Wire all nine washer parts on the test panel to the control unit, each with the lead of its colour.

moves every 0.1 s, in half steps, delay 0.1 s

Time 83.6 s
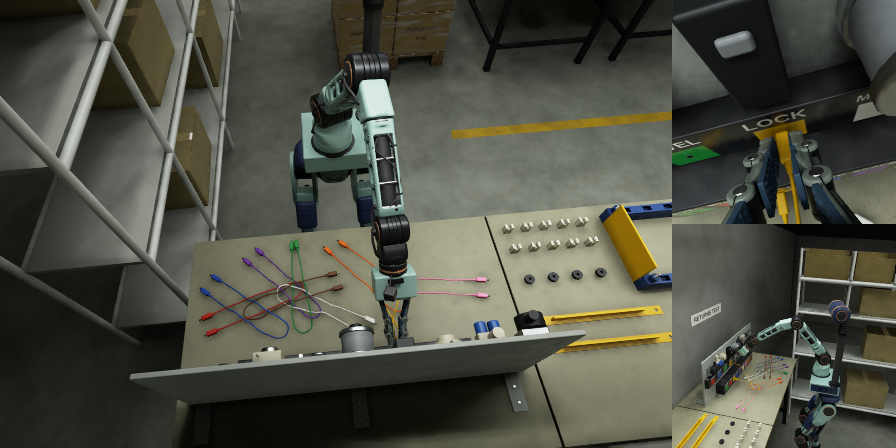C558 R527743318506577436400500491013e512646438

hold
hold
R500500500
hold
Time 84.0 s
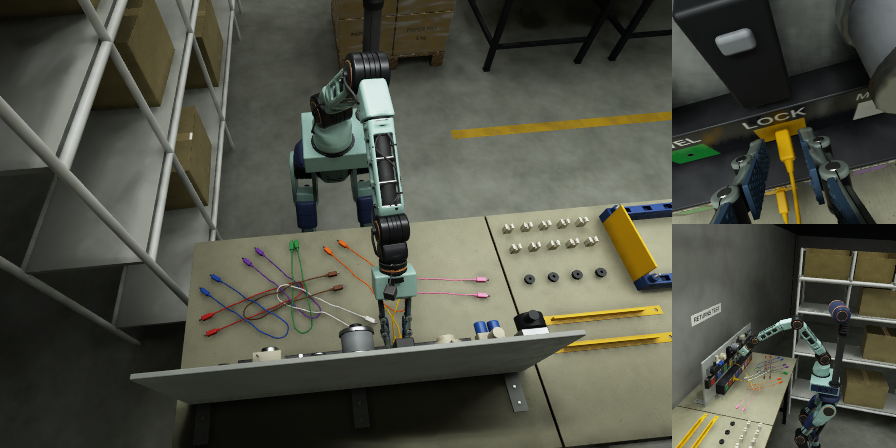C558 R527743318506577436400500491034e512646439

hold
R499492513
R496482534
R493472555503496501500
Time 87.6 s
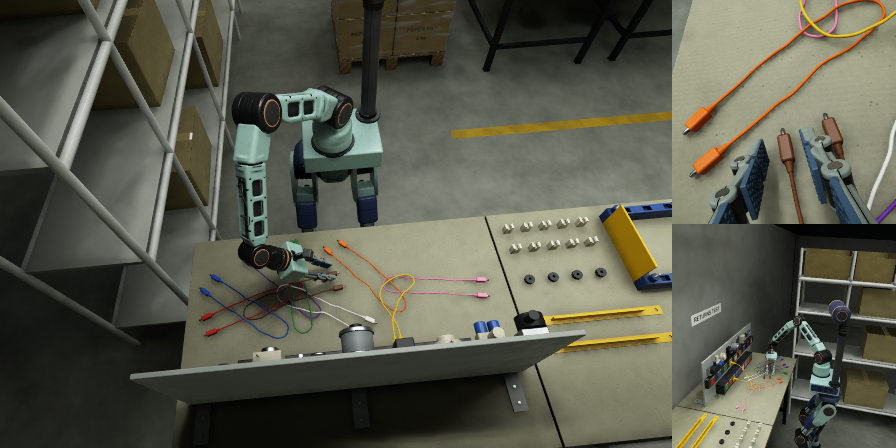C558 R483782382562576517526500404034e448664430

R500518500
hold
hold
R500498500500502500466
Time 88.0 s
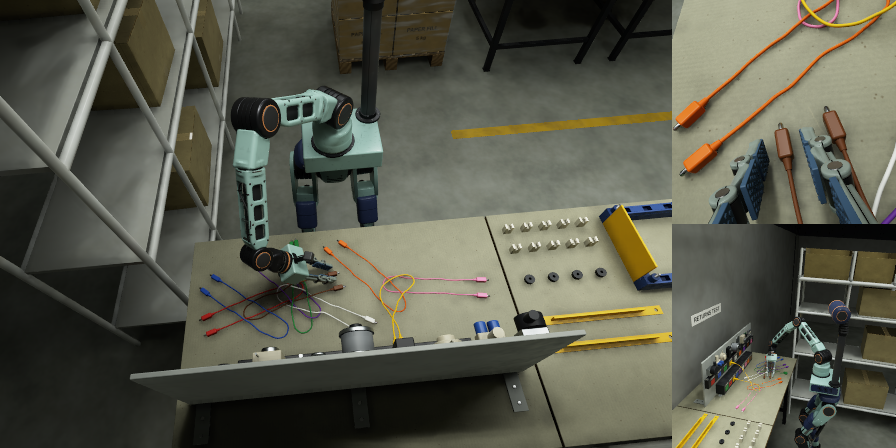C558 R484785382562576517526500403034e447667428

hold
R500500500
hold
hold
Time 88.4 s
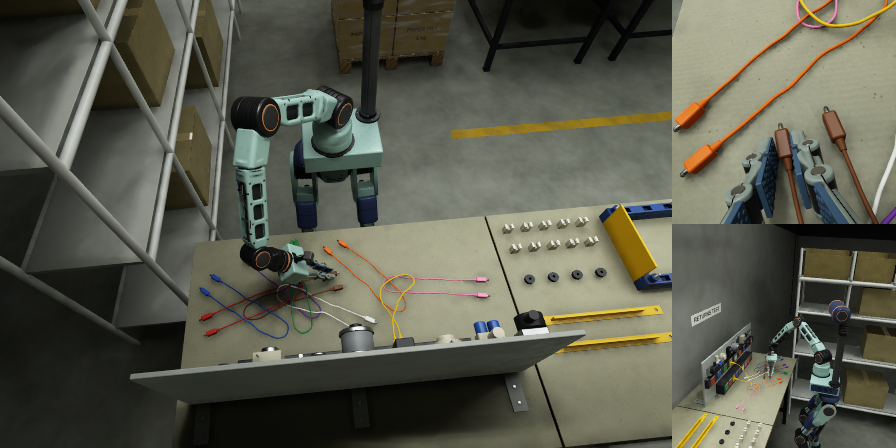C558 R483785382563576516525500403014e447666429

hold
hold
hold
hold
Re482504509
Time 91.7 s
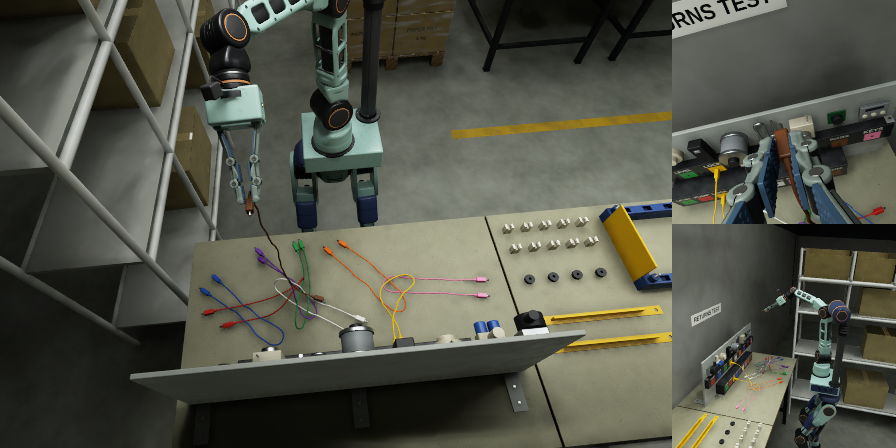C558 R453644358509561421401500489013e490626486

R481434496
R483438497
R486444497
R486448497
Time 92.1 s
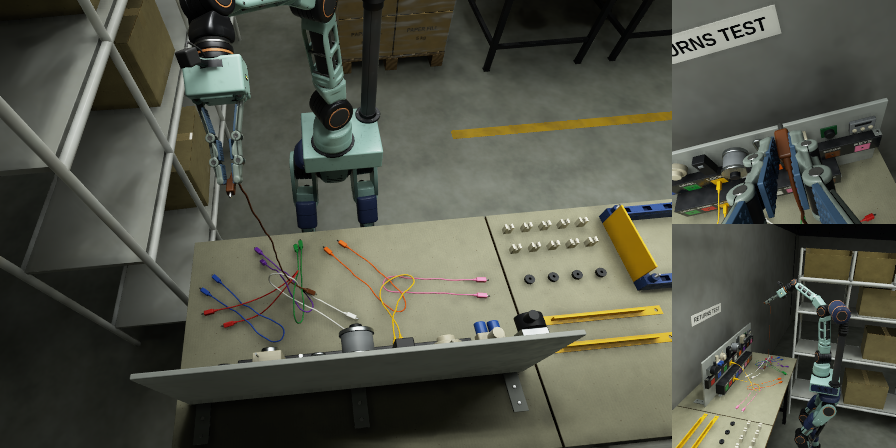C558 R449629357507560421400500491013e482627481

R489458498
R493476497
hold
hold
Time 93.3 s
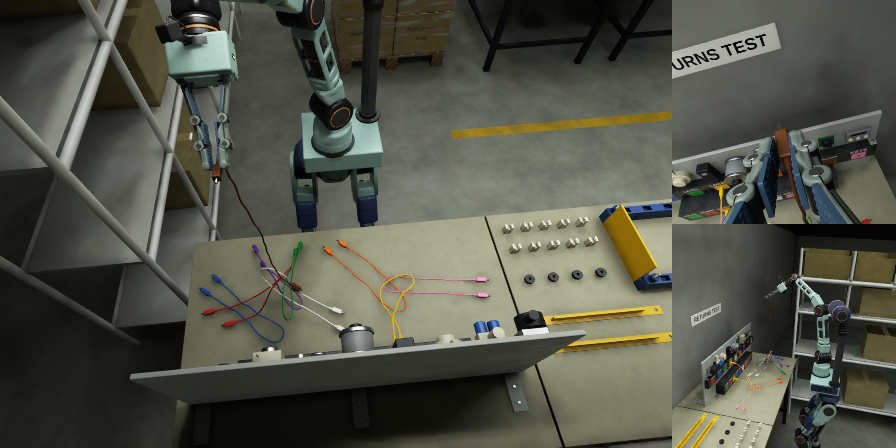C558 R446621357508560420400500491013e475628476

hold
Re511500495
hold
Re511500495
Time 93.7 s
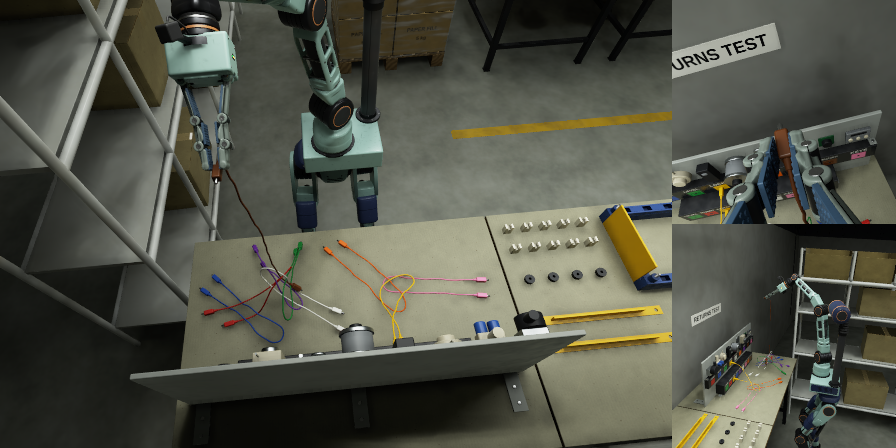C558 R446621357507560420400500491013e477628475

hold
Re511500495
R498500501
Re508500494
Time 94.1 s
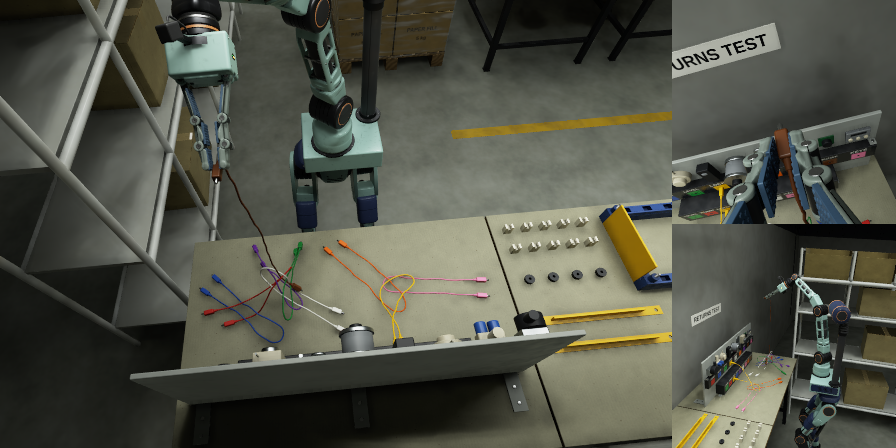C558 R446621357508560420400500491013e479628474

hold
Re510502493
hold
Re512500492
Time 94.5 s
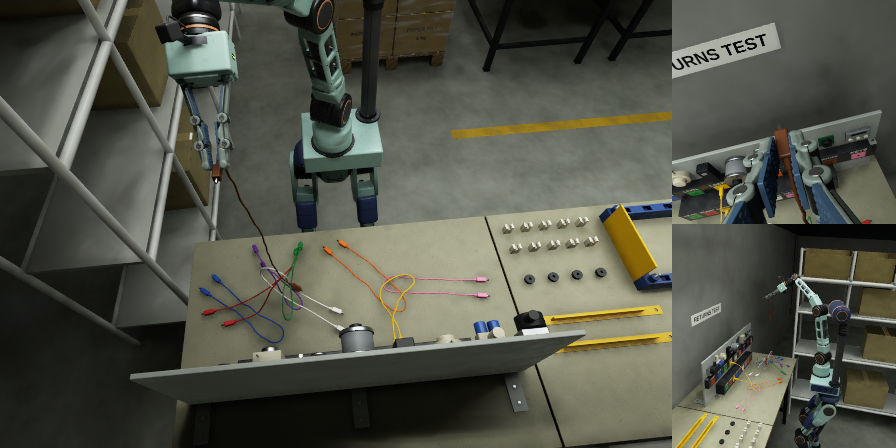C558 R446621357507560420400500491013e481628473

hold
Re512502492
R496498501500502500500
R502476499487500499500
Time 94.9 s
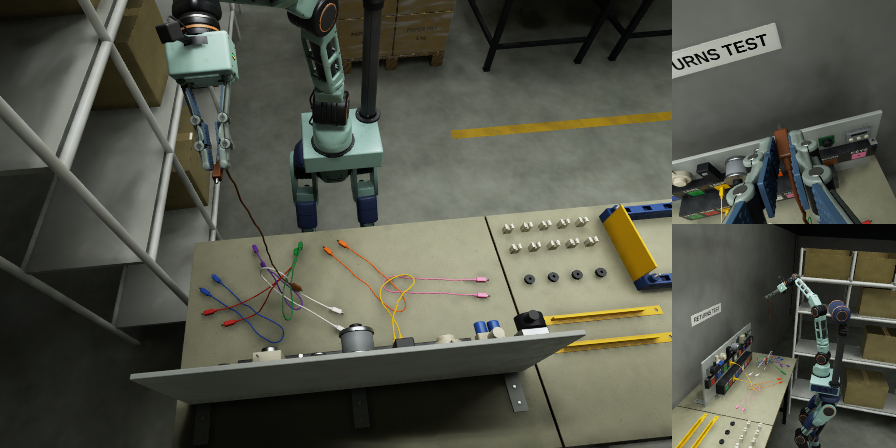C558 R446621357507560420400500491013e483628472

R498452501473502499500
R499430503459500496500
R500422500449500496500
R499428498452500496500
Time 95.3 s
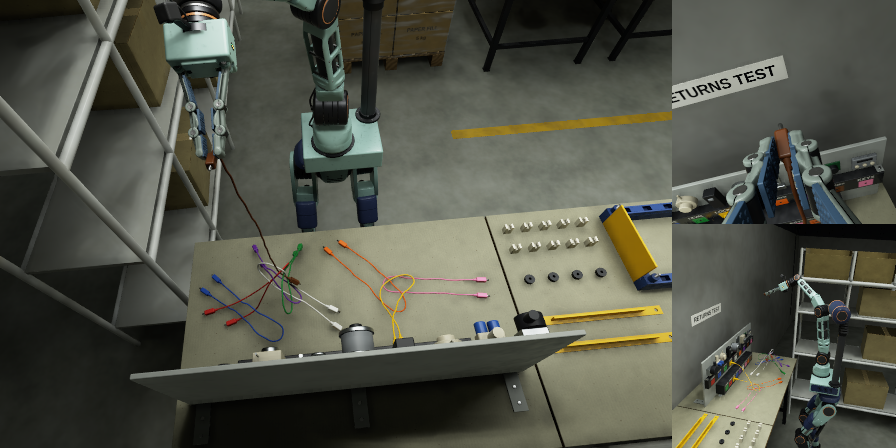C558 R446611356508544411400500491013e484627480

R499446503462500497500
R500530500479500497500e493500562
R501624497
R500640500
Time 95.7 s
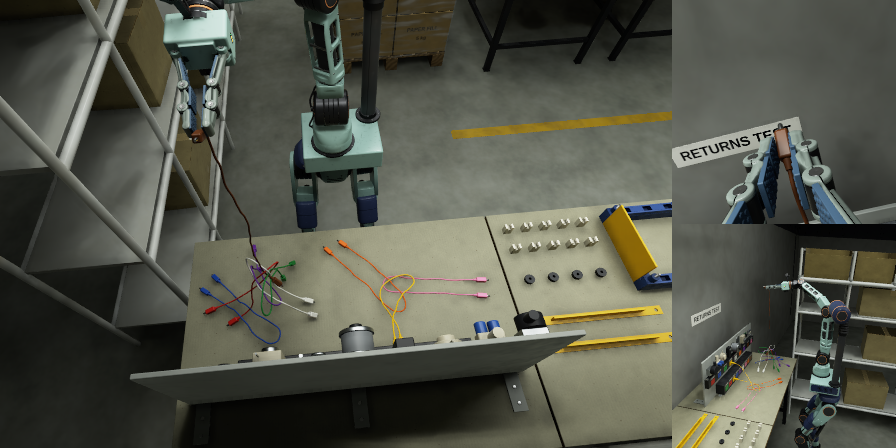C558 R446604356509518402400500491013e484626493

R498518501
R502390499
R503380501
R502508499
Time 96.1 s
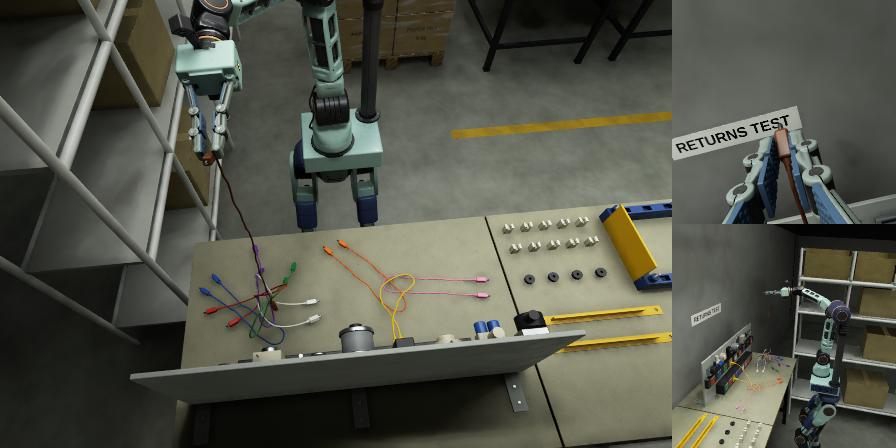C558 R446609356509518402400500491013e483626495

R497620499
R498616501
R501486502
R503372498
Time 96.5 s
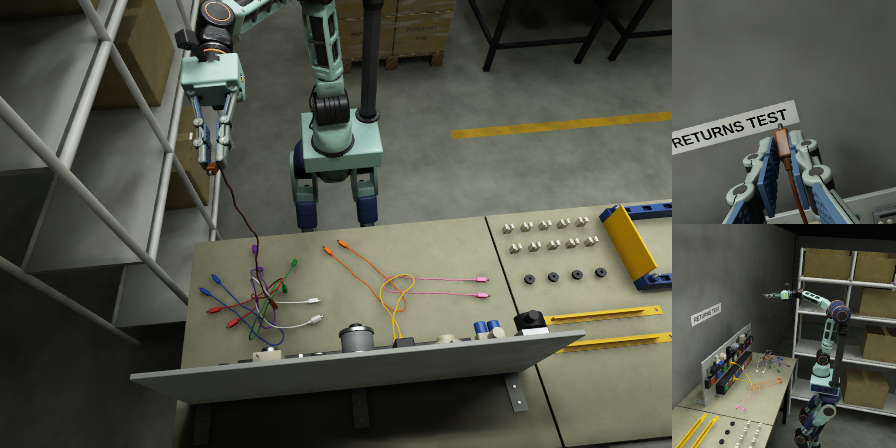C558 R446621356509516402400500491013e482627500

R500398500
R499534498
R497636499494500499500
R502594503
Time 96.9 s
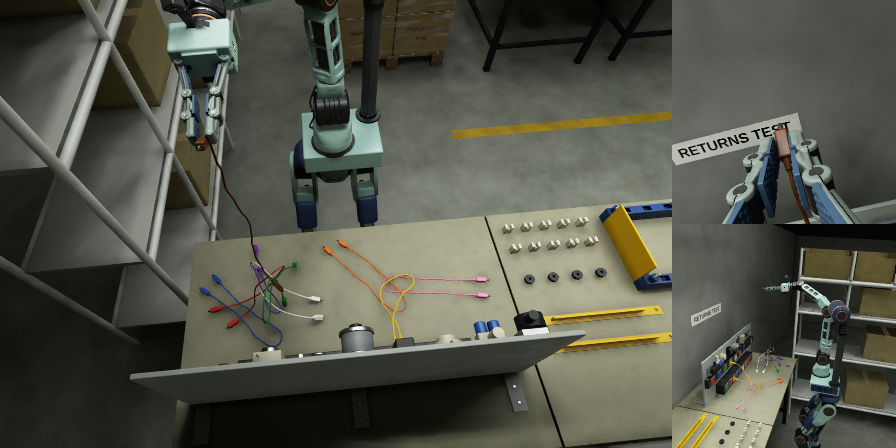C558 R446609356509518402400500491013e484626494

R503460501
R502356499
R500376500
R500446500
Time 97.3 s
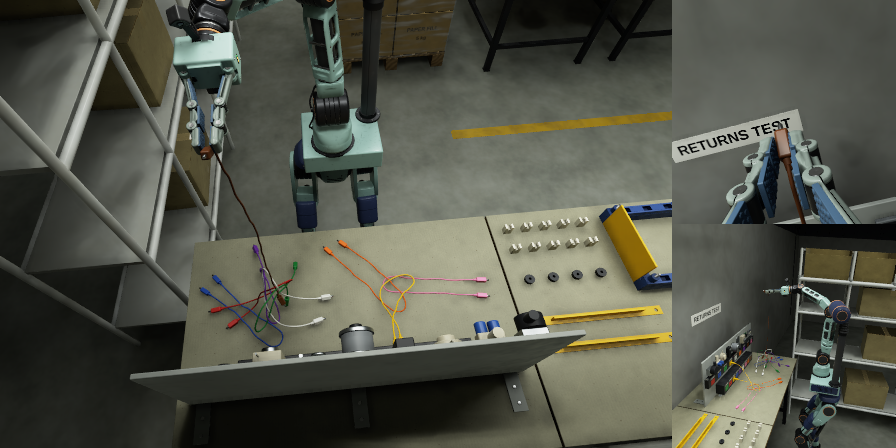C558 R446605356509518402400500491013e484626494

hold
hold
hold
R499500498
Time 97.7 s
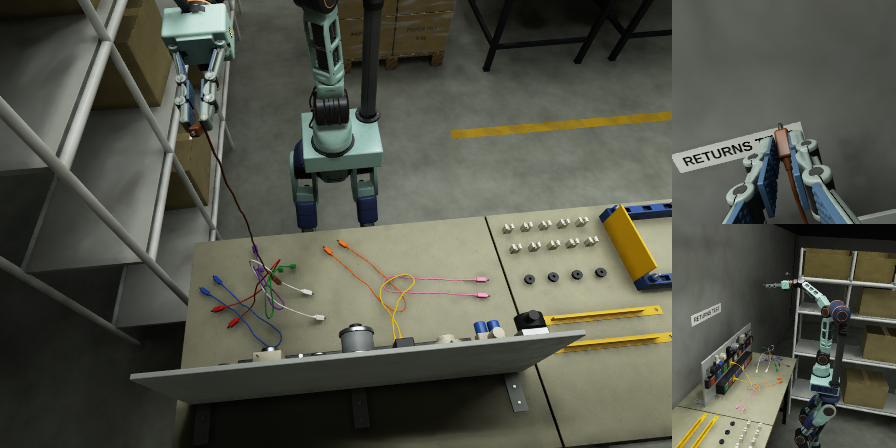C558 R446598356509517402400500491013e484626490

hold
hold
hold
hold
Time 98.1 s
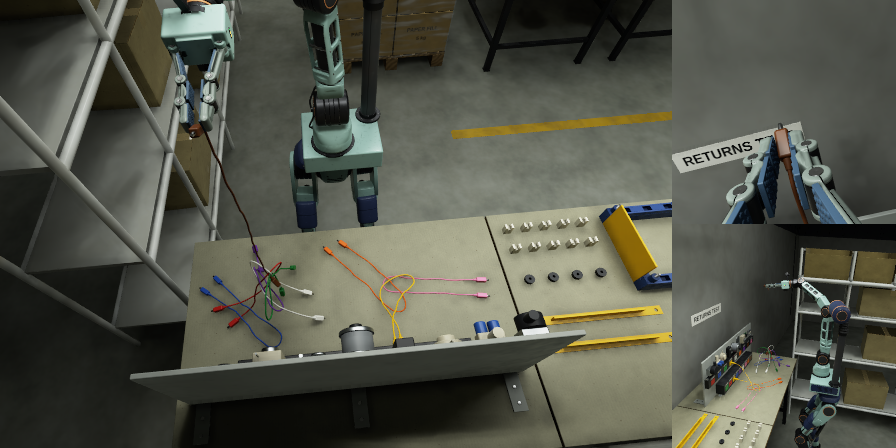C558 R446599356509517402400500491013e484626490

hold
hold
hold
hold
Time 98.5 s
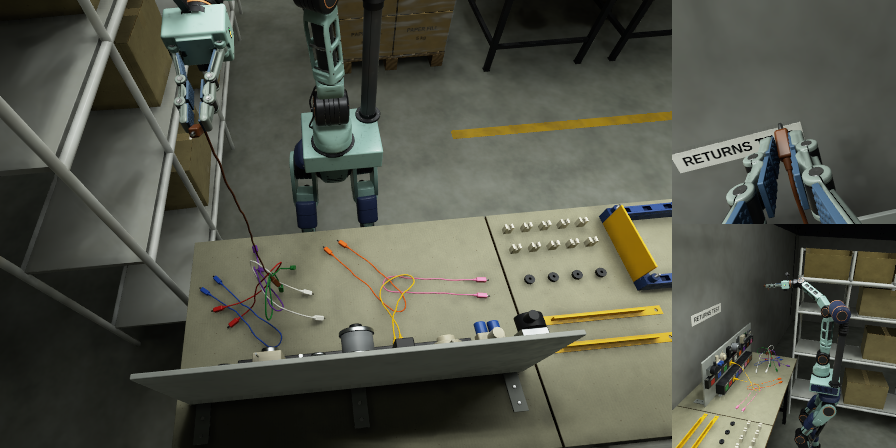C558 R446599356509517402400500491013e484626490

hold
hold
hold
hold
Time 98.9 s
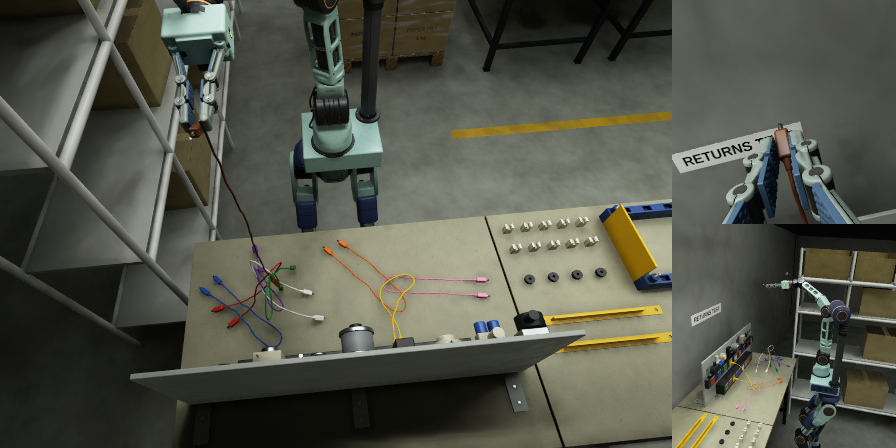C558 R446599356509517402400500491013e484626490

hold
hold
hold
Re492502506
hold
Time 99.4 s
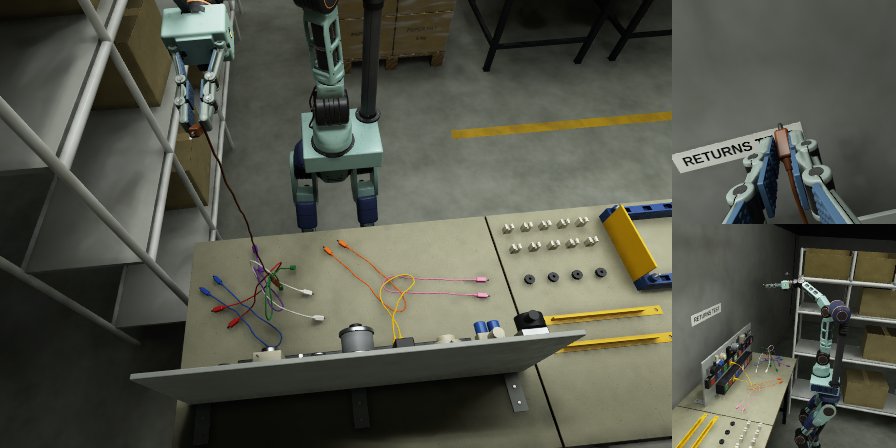C558 R446599356509517402400500491013e484626490

hold
R498528497503504501500e487500521
R500558493507510500500
R498578489517520501500
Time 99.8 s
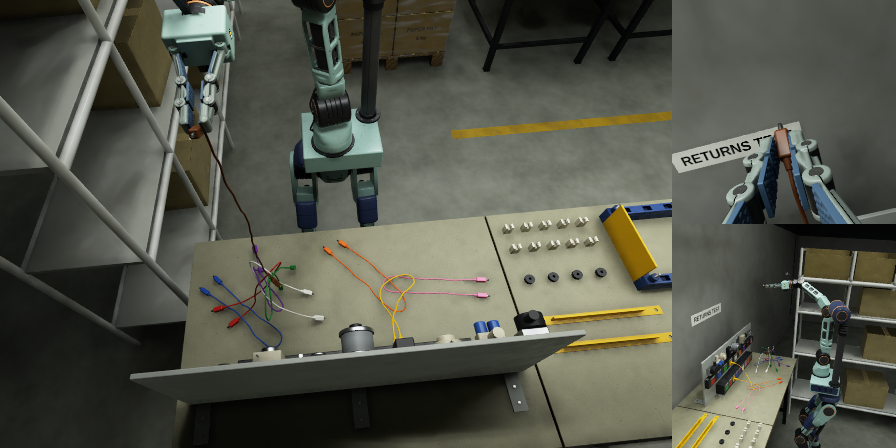C558 R446601356508518402400500492013e482626492

R496586491526532499500
R499584488531538499500
R498580489531538496500
R493584490535540491500
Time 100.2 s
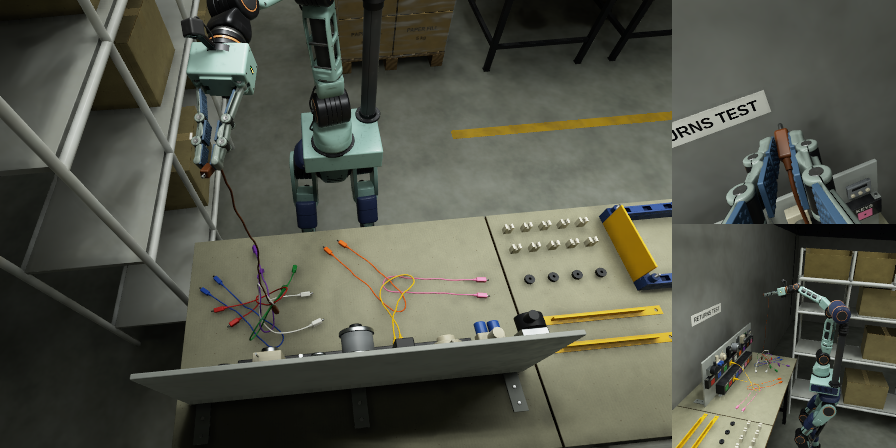C558 R446619354488533407401500513013e483626496

R491590489536542488500
R486594490537542487500
R481596489537540483500
R474596486534530482500
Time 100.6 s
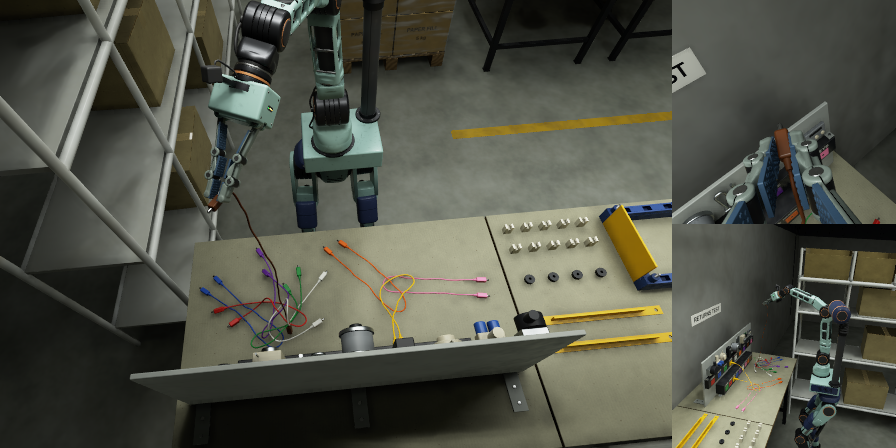C558 R444638352466558426409500542013e487626484

R468594485529520483500
R462590487525508483500
R458586484520494487500
R453584483517482489500
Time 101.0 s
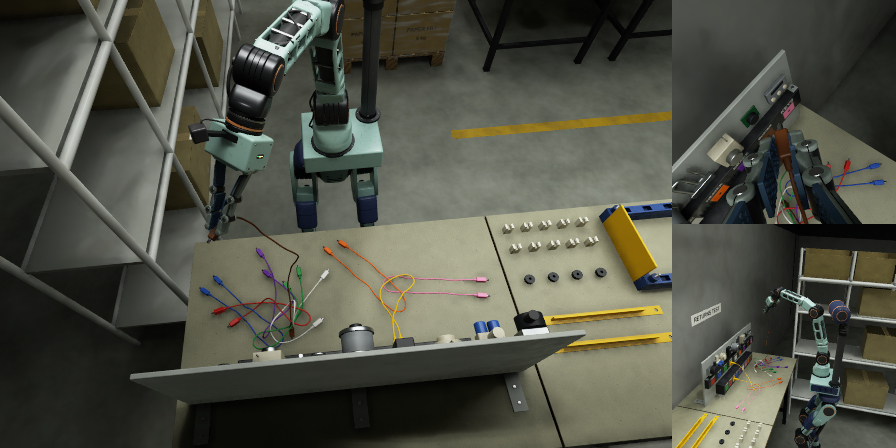C558 R438659348464577448418500557013e487630466

R451580484513472491500
R453582483508464494500
R457582483506458498500
R463586484504454499500
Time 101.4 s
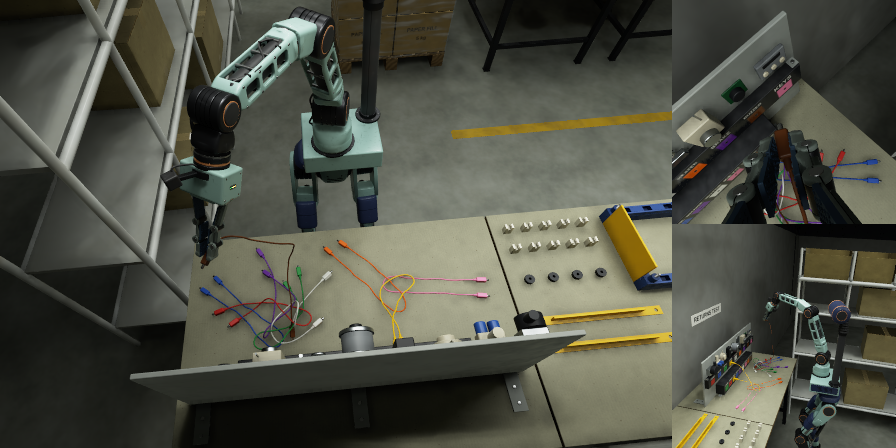C558 R427677345479585451408500539013e480633457

R466590484504452499500
R471592486502454499500
R481590486500458500500
R489580491498472501500
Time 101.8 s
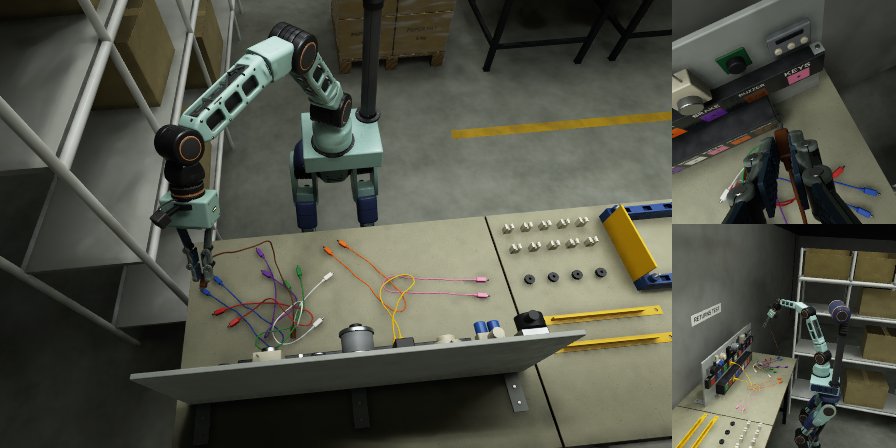C558 R420697341498587450400501505013e469638450

R493566493499486503500
R498536497
hold
R500498500500500500500
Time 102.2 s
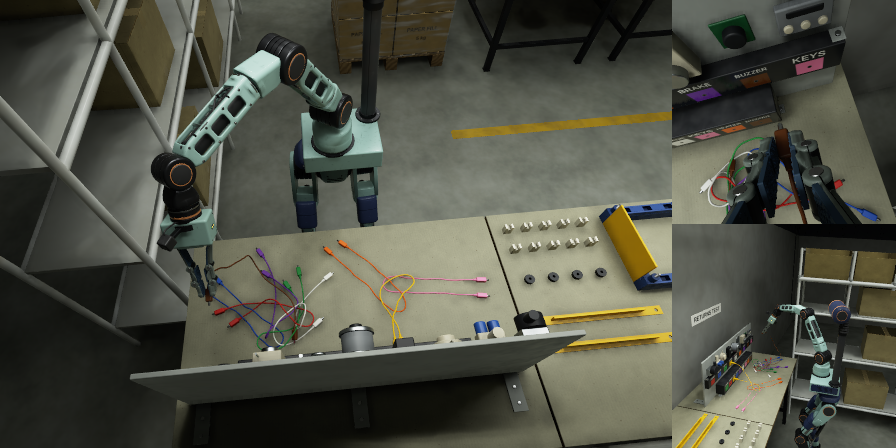C558 R418711340504587450400500491013e464641447

hold
R500500500
hold
hold
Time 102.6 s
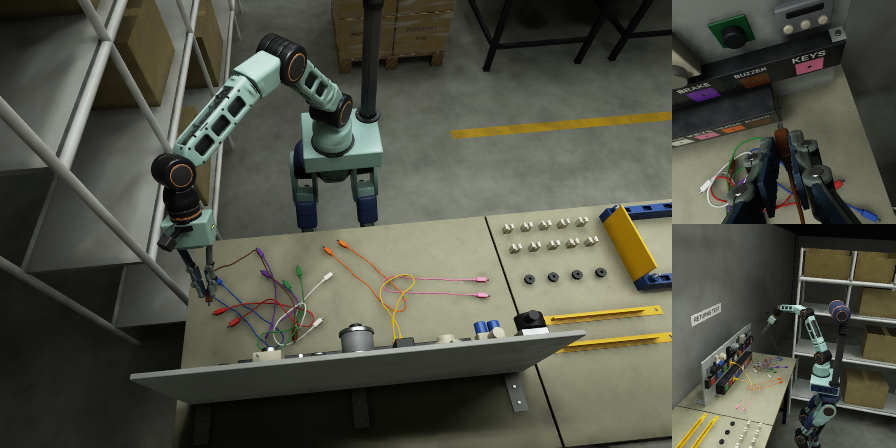C558 R418711340504587450400500491013e464641447

hold
hold
hold
hold
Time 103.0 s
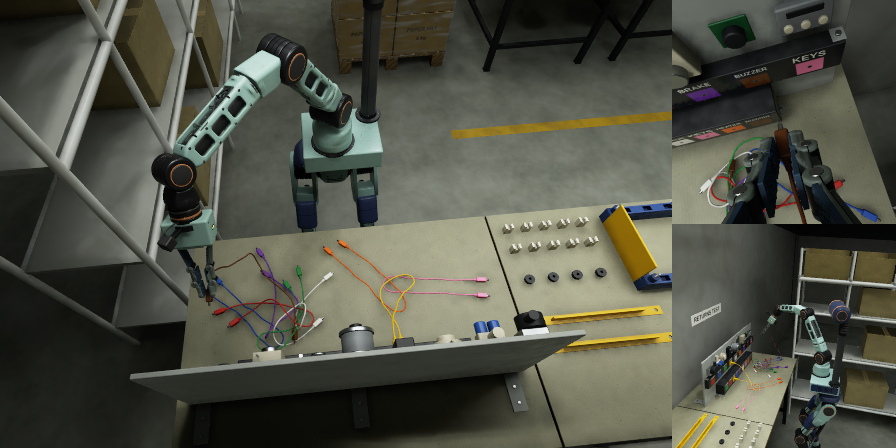C558 R418711340504587450400500491013e464641447

hold
hold
hold
hold
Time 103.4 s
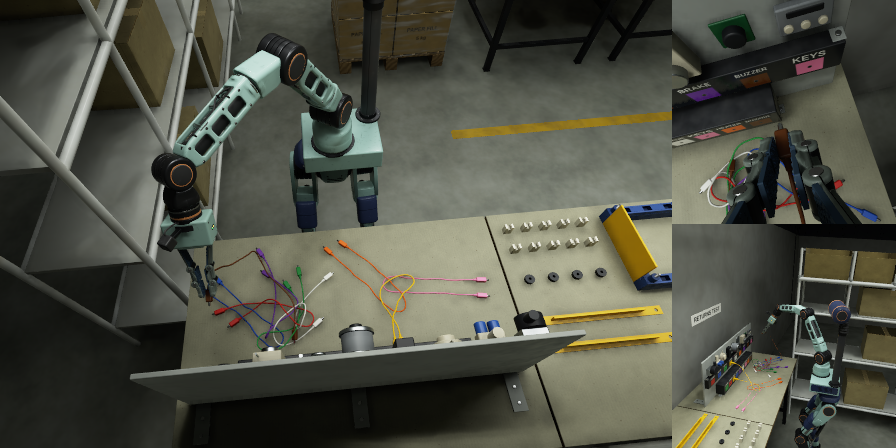C558 R418711340504587450400500491013e464641447

hold
hold
hold
hold
R509526499
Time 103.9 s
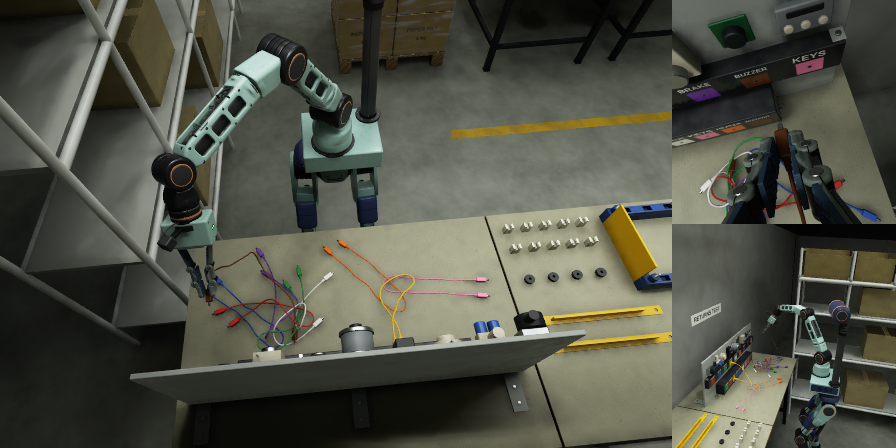C558 R418711340504587450400500491013e464641447

R519556499497500499500
R527580497484500498500
R528586496473500496500
R526580495472500497500
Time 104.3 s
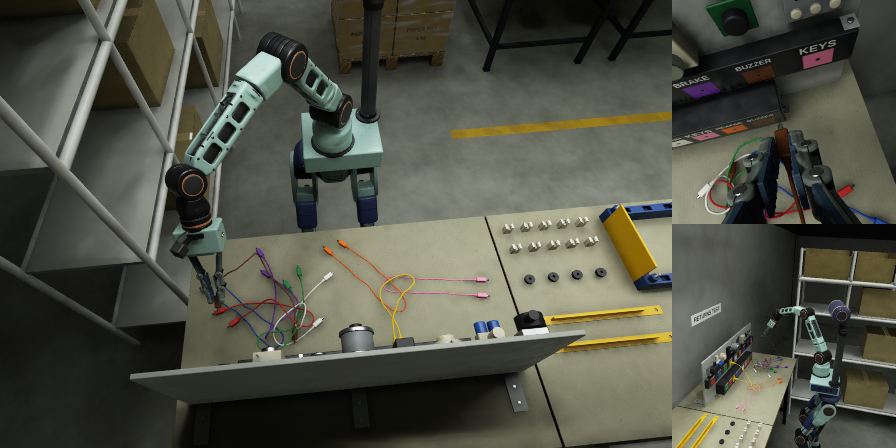C558 R422722339505584446400500491013e465640448

R522570490473500499500
R519558485477500498500
R517548482482500498500
R513536477489500498500
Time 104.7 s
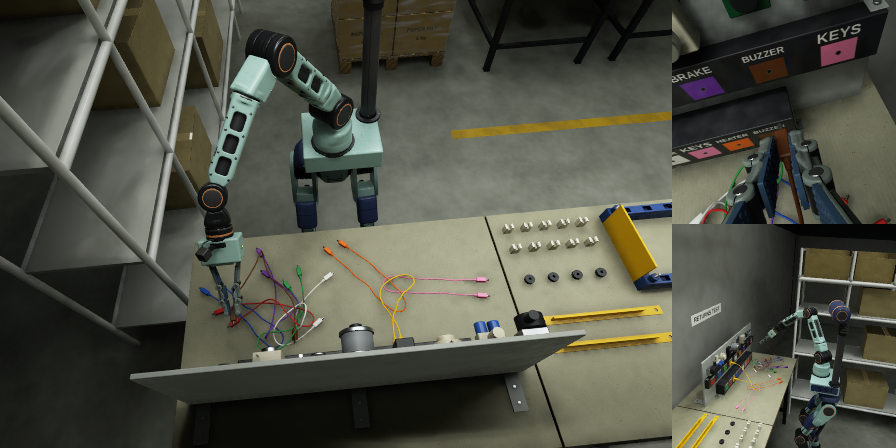C558 R427738337506571430400500491013e457641452

R512526471494500499500
R509514460
R506504458
R502500474
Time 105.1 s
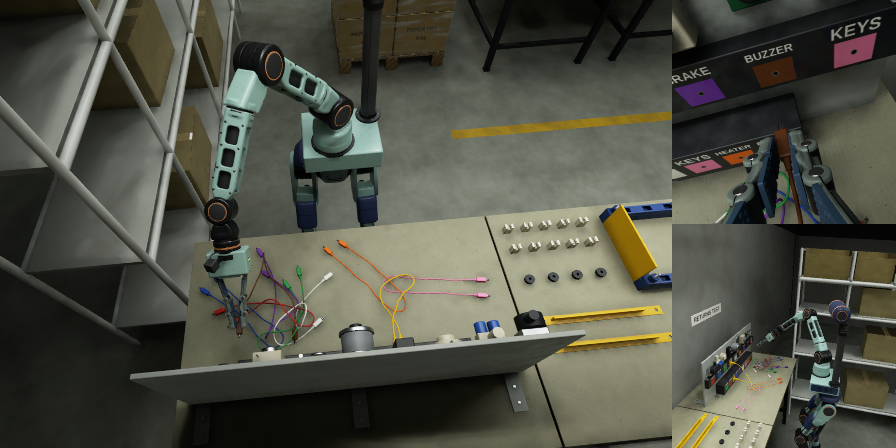C558 R430744330507567426400500491013e451646449

hold
hold
R500500500
hold
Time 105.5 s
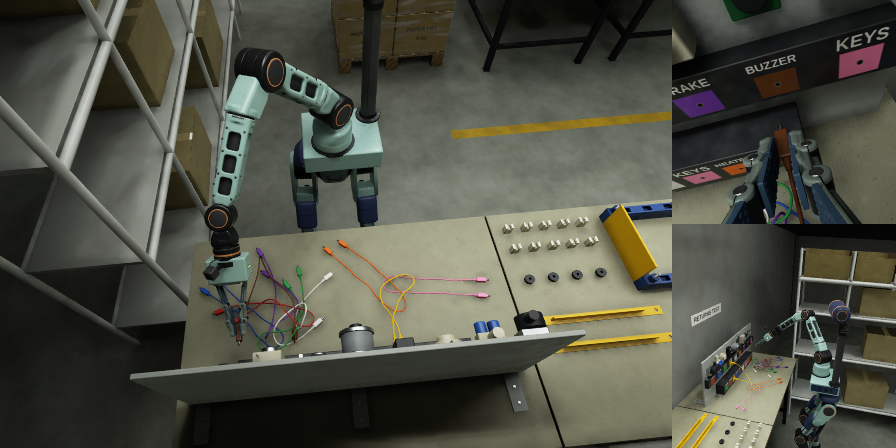C558 R430744327507567426400500491013e451647446

R499498491
R497496473
R498496461
R500496457
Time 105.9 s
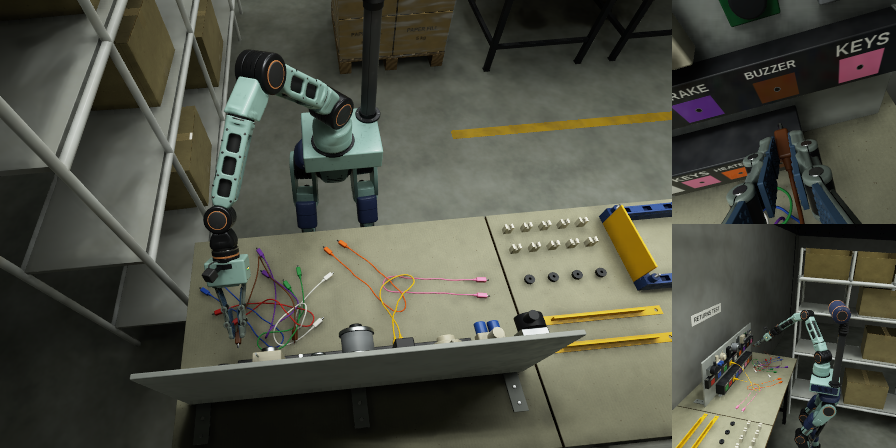C558 R429744324507567426400500491013e452649444

R501500461
R501504466
R500506471
R500506478
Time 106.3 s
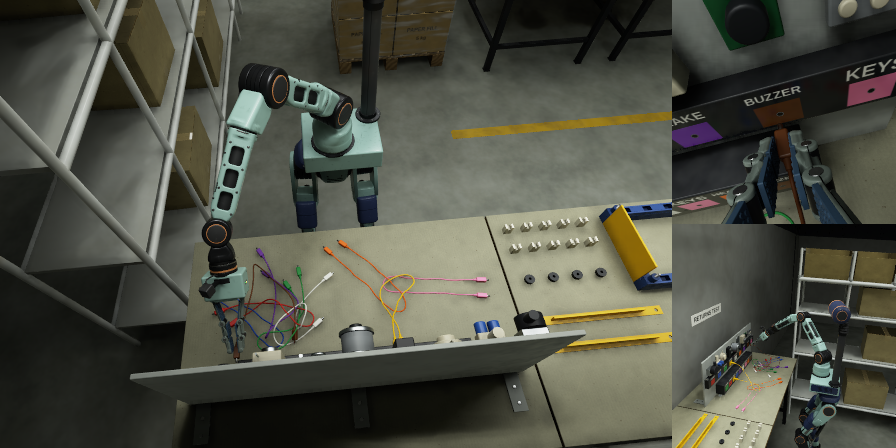C558 R430744316507567427400500491013e454653437

R501504480
R503500476
R503500469
R504500463
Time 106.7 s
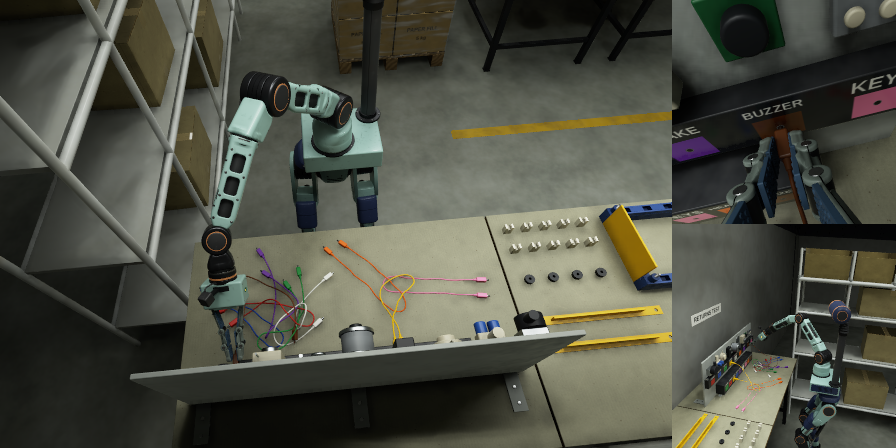C558 R430744312507568427400500491013e454655434

R504500463
hold
hold
R502502484e494498506
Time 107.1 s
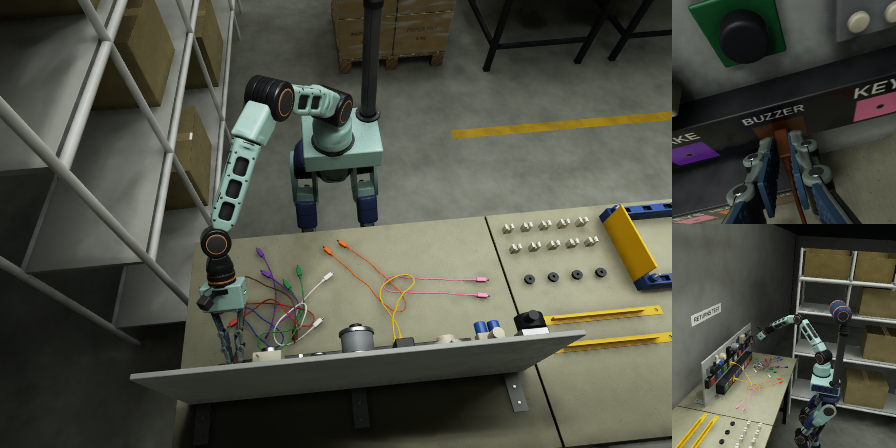C558 R430744310507569428400501491013e456657431

R499502503e491488518
R501502504
R501500504
hold
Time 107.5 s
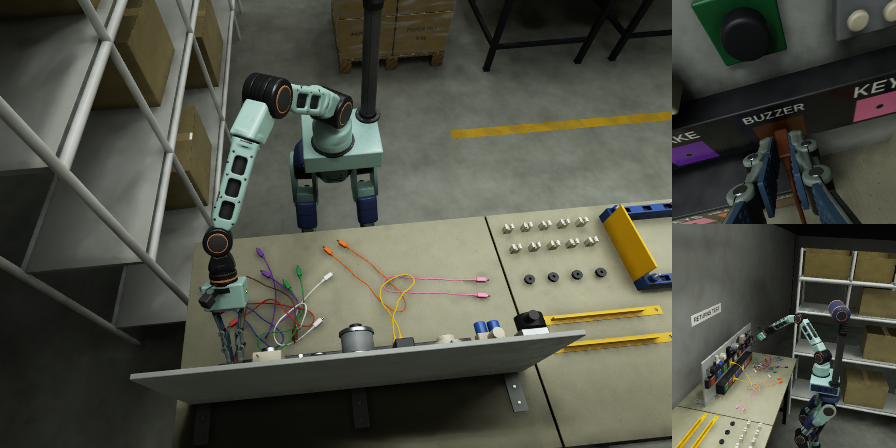C558 R430744311506567426400500491013e455655433

hold
R501500504500500500521
hold
hold
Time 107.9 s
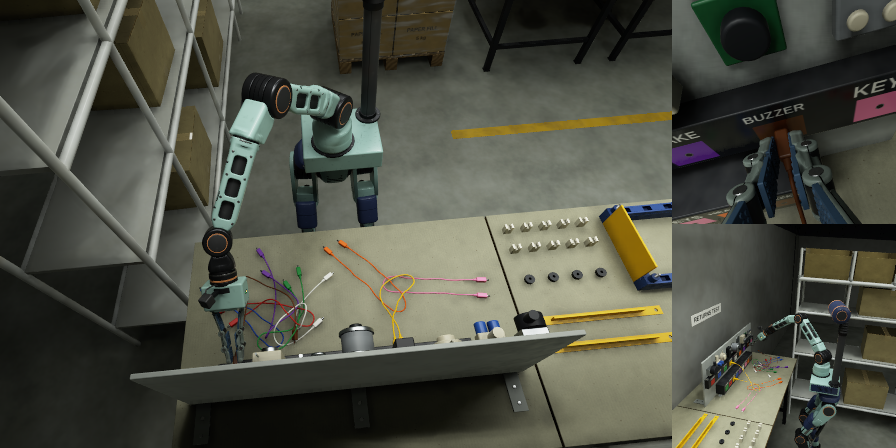C558 R430744311506567426400500491013e455655434

R500498500
hold
hold
R497494514
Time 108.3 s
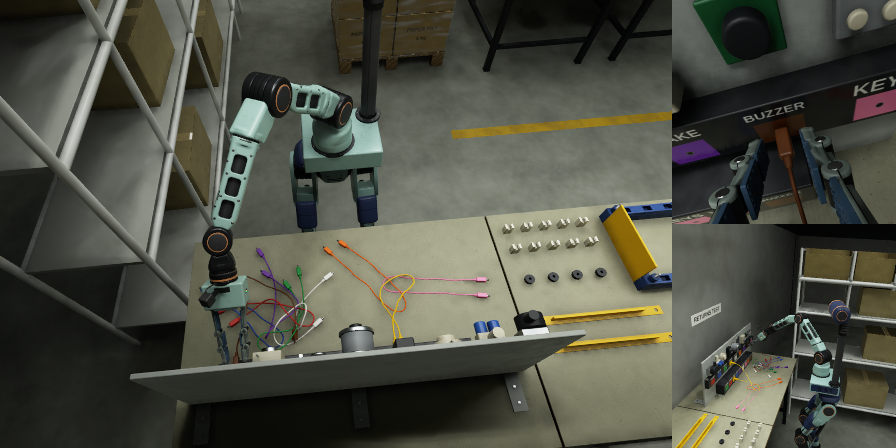C558 R430744311507567426400500491034e455655434

R496480537
R496466563504494499540
R500462579513484501540
R508468584525474505540
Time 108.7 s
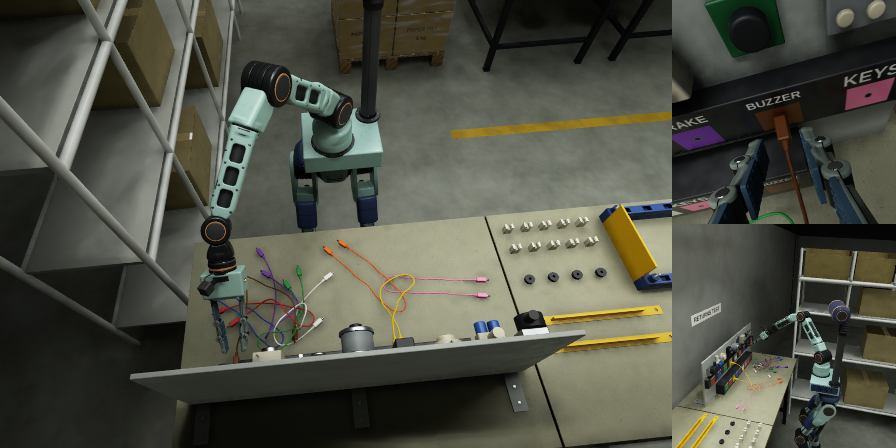C558 R429740319508568427401500490036e456650440

R517474583534466508540
R525482582541464511540
R533490582546468515537
R543500582550480517500
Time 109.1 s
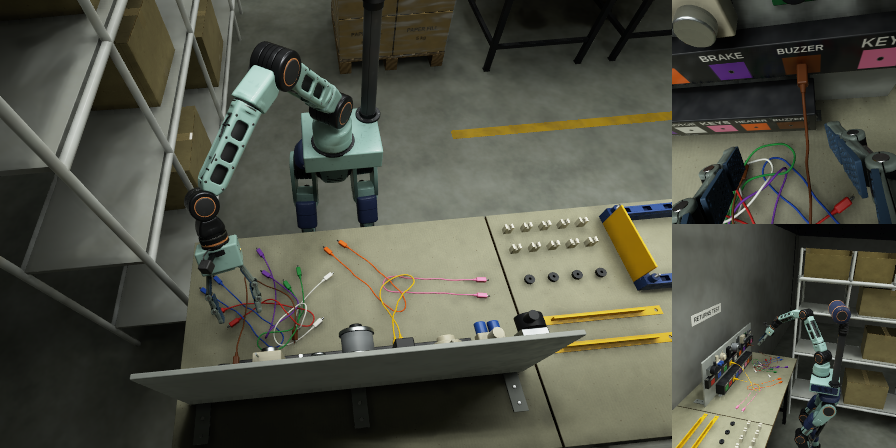C558 R432734337518583447405499467088e462644444

R549506580552496521500
R553516575552510521500
R552524567548524518500
R547538556543532514500
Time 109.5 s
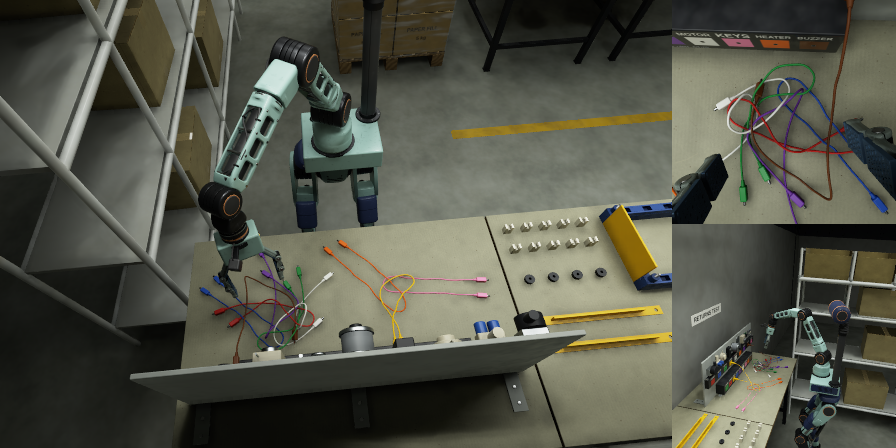C558 R443735354508598481407500463110e474641443

R545548547540534509500
R542554537532530505500
R537556526521520503500
R526542517511510502500
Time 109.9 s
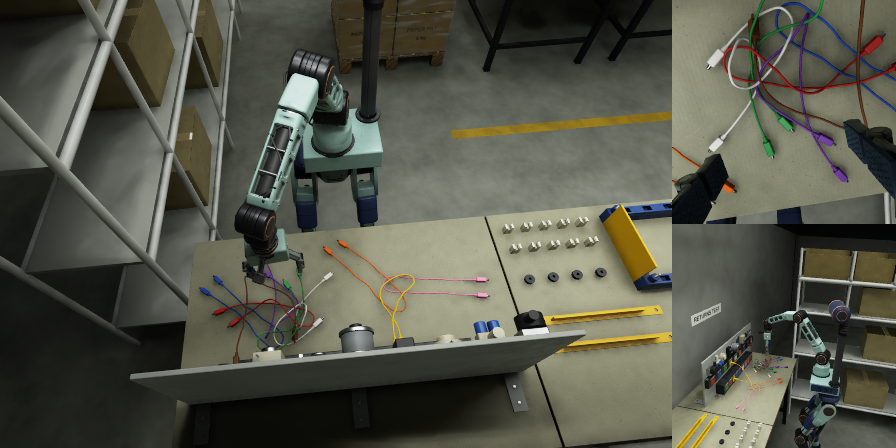C558 R453745365499600509401500486110e482645436

R513520508
hold
hold
hold
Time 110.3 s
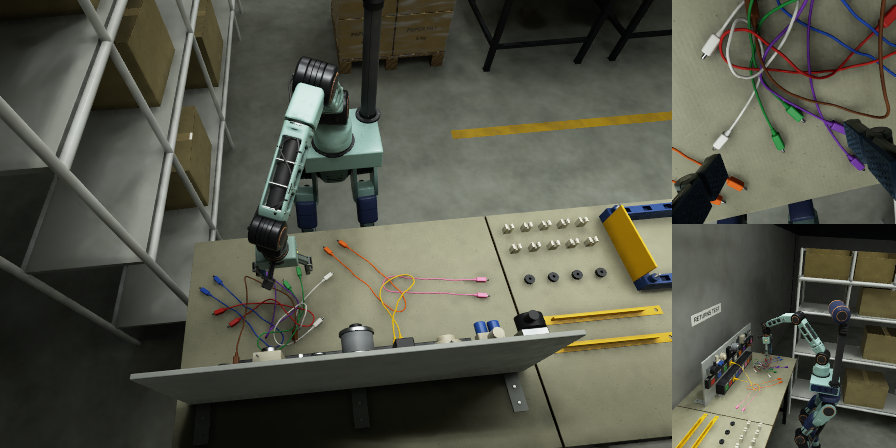C558 R456751367498599514400500491110e484646434

R487514502482484495460
R473528506464468493460
R471530510457460490460
R477528506458458487460
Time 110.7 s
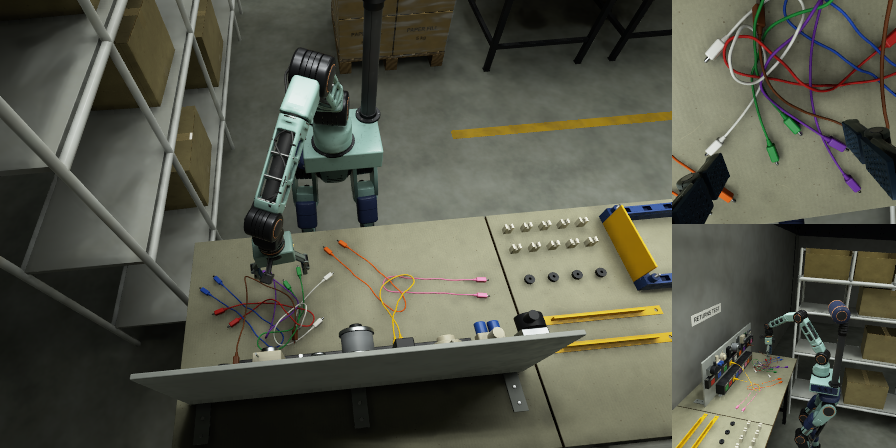C558 R453754368501600501402501479104e481642439

R479526504461462485460
R482520505465466483460
R484520506466466482460
R486522504470466479471
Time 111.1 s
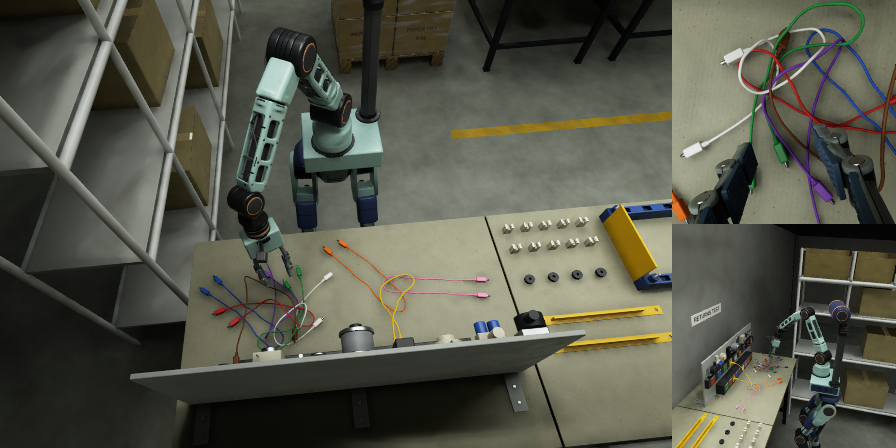C558 R449759369516595474413501451049e469639449

R485528503470464477500
R485534503469462475500
R489536502476470478500
R497536502484480484500
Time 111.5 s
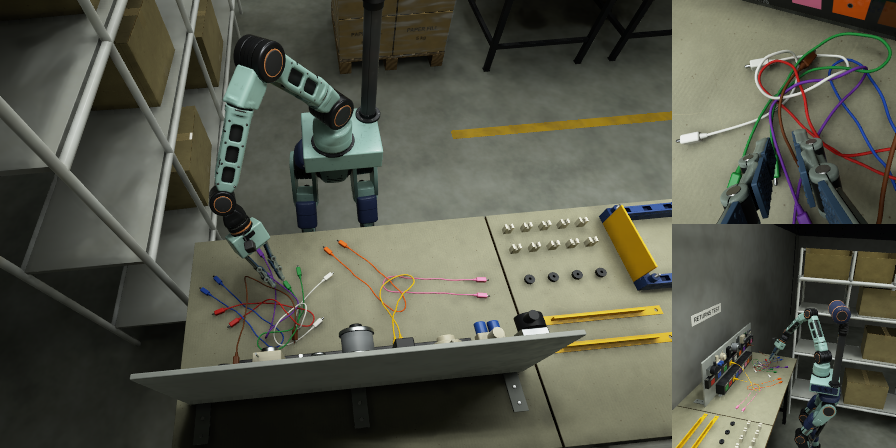C558 R446766370540583460429500429021e448646452

R500524500e470528491
Re496508493
R500500500498500501500
hold
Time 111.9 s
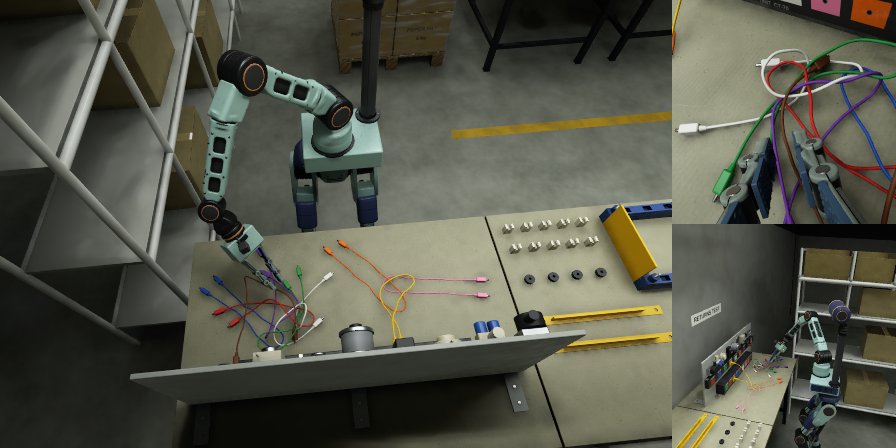C558 R445771370549577459436500423021e439652451

hold
R507516496
R513534491
R512540489502500499500
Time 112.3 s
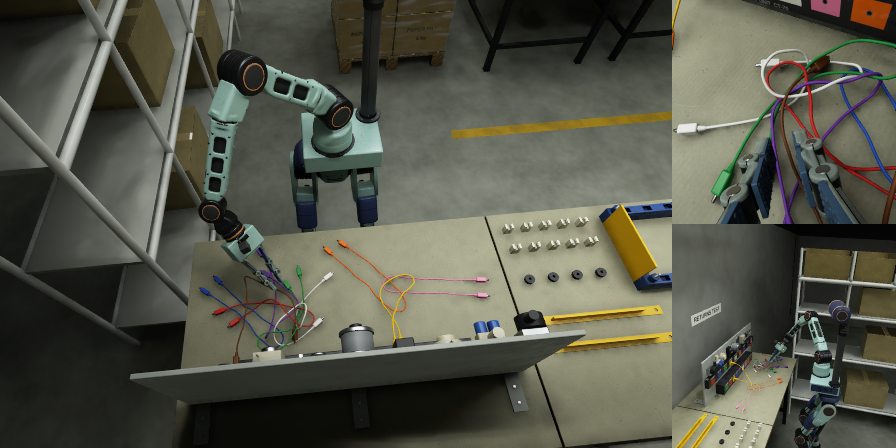C558 R446772370549577458436499423021e439653451

R509538492
R505534497
R502530499
R500516500
